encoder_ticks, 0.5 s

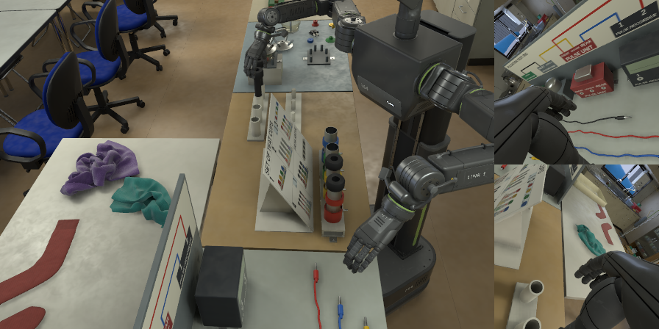R joints 96 127 -95 121 107 -60 -34, 280 -480 261, 1 1 -100, 92 39 1, 74, tips 13 -4 104, 18 82 105, 3 83 105, -11 83 102, -23 81 89. L joints 123 72 -117 88 90 -60 16, 562 440 356, 0 0 -100, -100 0 0, 81, tips 13 10 103, 18 -89 104, 3 -90 105, -11 -90 102, -24 -88 86. Torso joints 767. Base. Camera 1013 830 1140, -32 -66 -67, -86 50 -8
3141,3498,972,3428,3269,1366,1658,74,13,-4,104,18,82,105,3,83,105,-11,83,102,-23,81,89,3449,2870,720,3049,3070,1370,2232,81,13,10,103,18,-89,104,3,-90,105,-11,-90,102,-24,-88,86,767,0,0,2048

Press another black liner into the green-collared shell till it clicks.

3155,3533,931,3262,3299,1357,1532,74,13,-5,104,18,83,105,3,83,105,-11,83,102,-23,83,88,3449,2869,720,3049,3070,1370,2232,81,13,10,103,18,-89,104,3,-90,105,-11,-90,102,-24,-88,86,767,0,0,2048
